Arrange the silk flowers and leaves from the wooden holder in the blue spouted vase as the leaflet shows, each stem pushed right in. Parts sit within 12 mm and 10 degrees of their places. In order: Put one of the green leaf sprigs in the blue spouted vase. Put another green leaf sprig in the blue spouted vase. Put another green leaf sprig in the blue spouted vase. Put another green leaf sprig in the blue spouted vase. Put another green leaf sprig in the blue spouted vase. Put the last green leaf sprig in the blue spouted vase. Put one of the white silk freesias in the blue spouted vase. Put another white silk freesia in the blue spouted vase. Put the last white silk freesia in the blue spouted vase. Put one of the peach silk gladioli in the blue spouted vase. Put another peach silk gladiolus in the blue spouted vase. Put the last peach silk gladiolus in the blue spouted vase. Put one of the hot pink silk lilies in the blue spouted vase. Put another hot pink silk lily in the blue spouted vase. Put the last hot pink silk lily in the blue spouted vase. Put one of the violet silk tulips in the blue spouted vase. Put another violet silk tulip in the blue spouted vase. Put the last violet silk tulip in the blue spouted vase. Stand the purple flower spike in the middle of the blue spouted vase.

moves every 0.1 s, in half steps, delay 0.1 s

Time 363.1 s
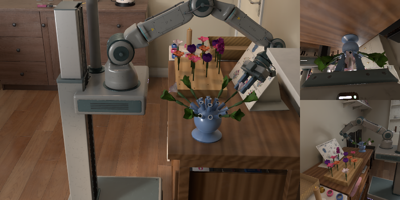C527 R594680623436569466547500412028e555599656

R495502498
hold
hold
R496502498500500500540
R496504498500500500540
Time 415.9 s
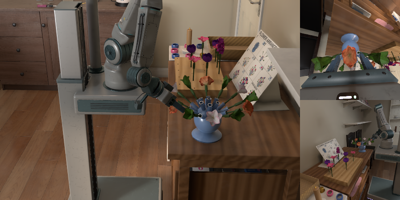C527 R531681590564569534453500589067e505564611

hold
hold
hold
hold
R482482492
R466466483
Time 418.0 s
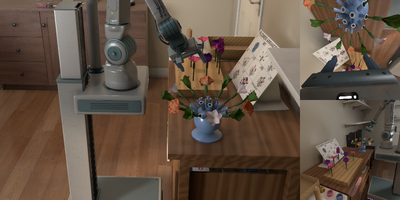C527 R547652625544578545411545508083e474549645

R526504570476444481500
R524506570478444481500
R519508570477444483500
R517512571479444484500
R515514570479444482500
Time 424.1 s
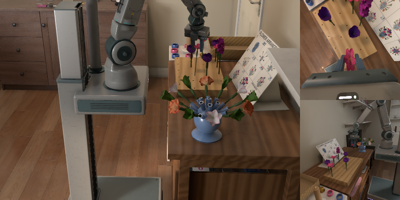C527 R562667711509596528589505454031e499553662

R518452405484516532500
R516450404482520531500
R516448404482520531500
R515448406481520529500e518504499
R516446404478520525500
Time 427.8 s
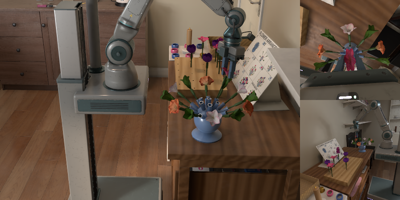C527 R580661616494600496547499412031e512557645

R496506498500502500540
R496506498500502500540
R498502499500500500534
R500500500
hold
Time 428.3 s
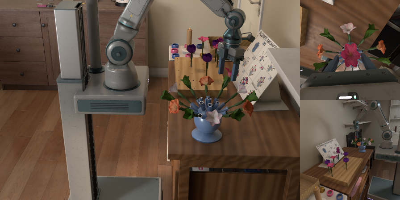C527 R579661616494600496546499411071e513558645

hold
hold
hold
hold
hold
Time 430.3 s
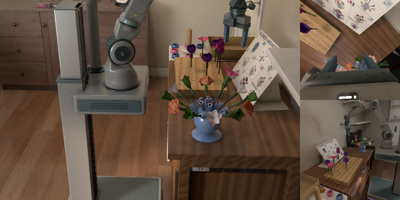C527 R596645670500600500567500426083e513558658

R514502611504480495500
R511504610504480495500
R511506610504480495500
R507508612504480495500
R505510612506480496500
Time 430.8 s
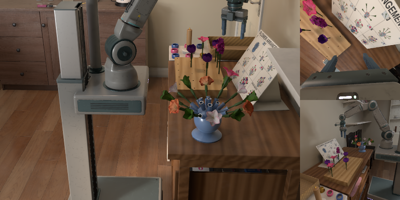C527 R600646700504600503579499439083e518562668

R501514612506480496500
R500520609506482496500
R495522609506484496500
R494526609508488497500
R494530609508492497500
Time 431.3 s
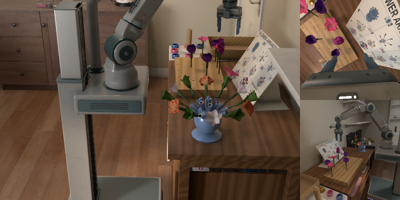C527 R600651729506599509588499453083e524569678

R493536606508496497500
R490542603507498499500
R489548598505498498500
R492560588505500498500
R494568574
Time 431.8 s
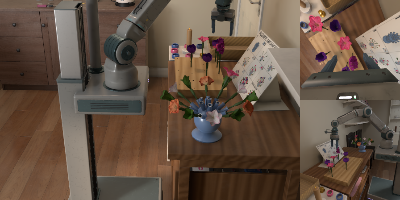C527 R597662757507599514590500456083e529579691

R497562547
R498546523
R499524506
hold
R500500500
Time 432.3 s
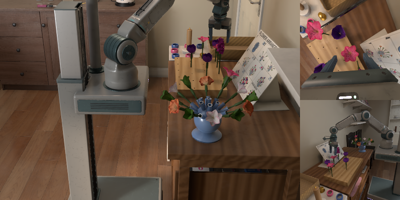C527 R597674766508598516590500456083e532588699

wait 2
R500520500
R502540501500498500500
R502552501
R503548503
R501540503
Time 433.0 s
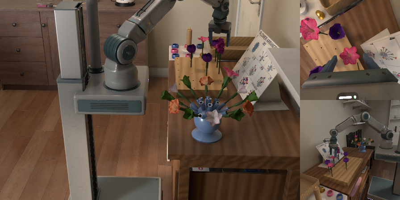C527 R597681766507598516590500456083e533591700

R501532503
R500518500
R500506500
hold
R500500500500500500460
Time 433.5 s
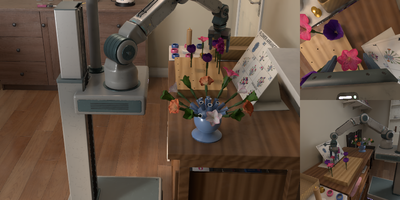C527 R597687766507598516590500456083e535594702

R500500500500500500460
R500500500500500500460
R500500500500500500490
R500500500500500500490
R501500498500500500490
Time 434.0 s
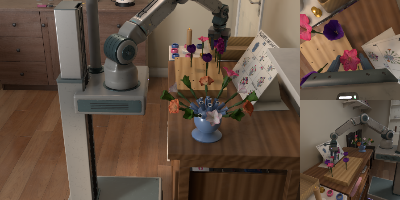C527 R597687767507598516590500456055e535594702

R498500499500500500490
R498500499500500500490
R500500500500500500490
R500500500500500500490
R500500500500500500490
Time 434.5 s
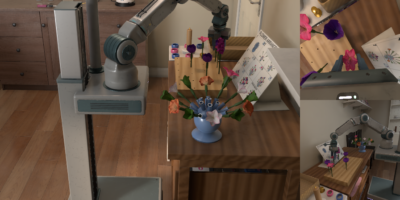C527 R597687766507598516590500456040e535594702

R500500500500500500490
R500500500500500500490
R500500500500500500490
R500496500500500500490
R501476498500500500490
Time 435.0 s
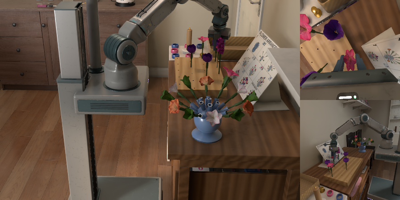C527 R597687766507598516590500456033e535594702

R501452498500500500490
R497436497e483472495
R493428495
R480418487
R466410474499500497500
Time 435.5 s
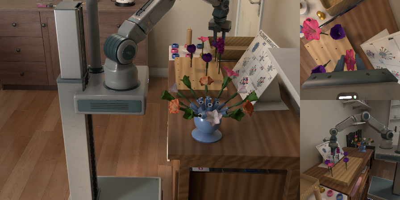C527 R597675766508598516590500456031e532589700

R455408463499500493500
R450412454498500490500
R450420445498500490500
R451426437496500489500
R453432429495496487500
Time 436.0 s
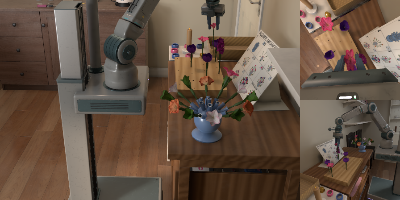C527 R586652756514598515590494456031e517569689

R453438423493490486500
R455448414491482485500
R457458409489476484500
R461466404488470484500
R464472399485466485500
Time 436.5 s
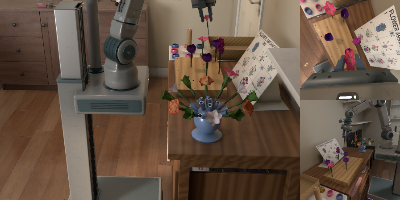C527 R573637735526596512592479468031e497554672

R465478397482464486500
R467484396481464489500
R468488394480464491500
R469492392479464493500
R469496392477464497500
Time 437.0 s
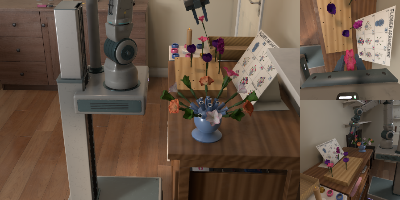C527 R564632708534594508594466503031e477548654

R469500392477466498500
R471504393475466502500
R470504390476464505500e454508456
R470506390477464507500
R469508392477464507500
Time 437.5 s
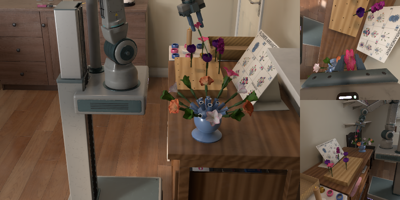C527 R556632679533594499587470540031e462549642

R469508392476464509500
R469510392478464510500
R467512391480466511500
R466512393482466512500
R465514395486470511500
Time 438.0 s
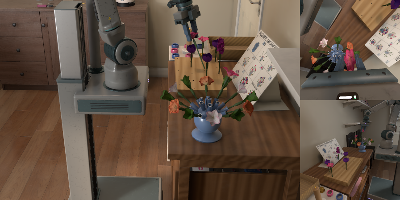C527 R547635651527596491570487570031e451552633

R469520397489476510500
R472532400491484509500
R478540412493488506500
R487542440
R496538465497498501500
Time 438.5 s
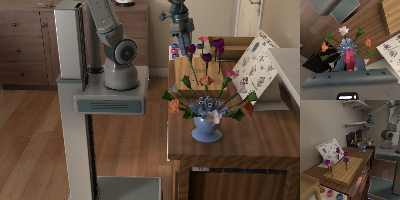C527 R539642625520597488554499584031e445555627

R501522487
R502508496
R500500500
hold
hold
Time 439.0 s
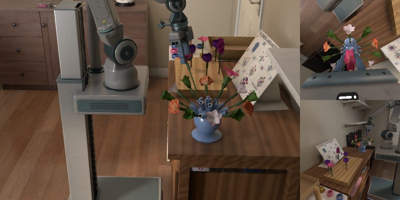C527 R538647620520597487553500584031e446555628

hold
R511512494
R522522490
R521528492
R511526496
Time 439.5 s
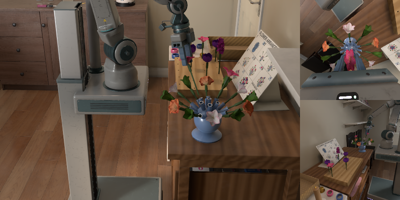C527 R541650619520597487554500584031e451553629

R504526495
R509526495
R511528494
R512528492
R510526493
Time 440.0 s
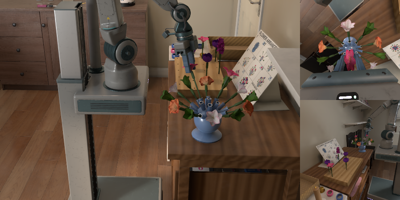C527 R544657618520597487554500584031e459551633

R509522495
R504512495
hold
hold
hold
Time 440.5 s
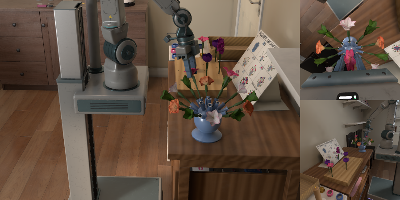C527 R545660617520597487553500585031e465550635

R503508497498502499540
R503508497500500500540
R503506499500500500540
R500498500500500500513
hold
